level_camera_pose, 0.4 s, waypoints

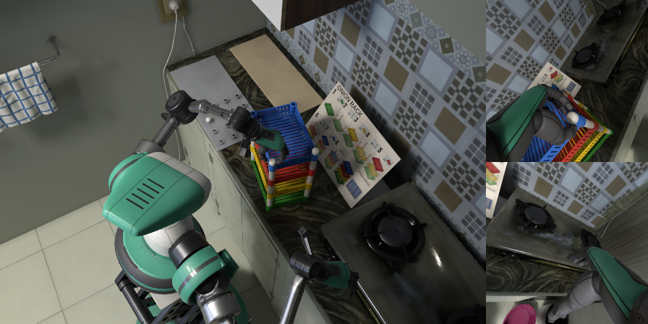R 247 1296 421, 0 100 1, 99 0 10, 96, tips 15 -12 123, 21 106 124, 4 106 125, -13 107 122, -28 104 102. L 80 1226 804, 1 100 2, -100 1 2, 28, tips 15 -26 124, 24 -69 125, 6 -69 125, -10 -40 63, -21 -39 57. Base. Camera 2438, -1 84 54, 100 1 0
R562824355500600501599500510096t500500500i500500500m500500500r500500500l500500500 L520807451501600502400501502028t500500500i500500500m500500500r500500500l500500500 B500500500

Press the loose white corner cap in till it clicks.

R562824355500600500599500512096 L520805451500600501400500501022t500498499i500503499m500503500r500500503l500500502
